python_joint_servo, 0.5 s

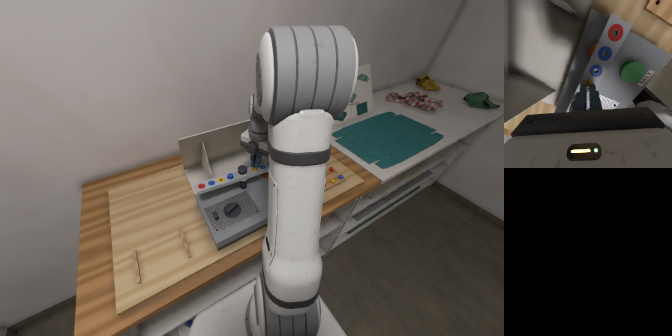R joints 24 13 114 5 53 33, 469 -164 161, 3 7 -100, -86 -50 -6, 5. Torso joints 505. Base. Camera -8 112 661, 64 -35 -69, -48 -88 0
arm.servo_j([0.419, 0.230, 1.992, 0.095, 0.931, 0.570])
arm.gripper.move(0.005)
torso.move(0.505)
base.move(0.000, 0.000, 0.000)

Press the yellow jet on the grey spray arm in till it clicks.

arm.servo_j([0.380, 0.196, 2.006, 0.010, 0.923, 0.658])
arm.gripper.move(0.008)
torso.move(0.503)
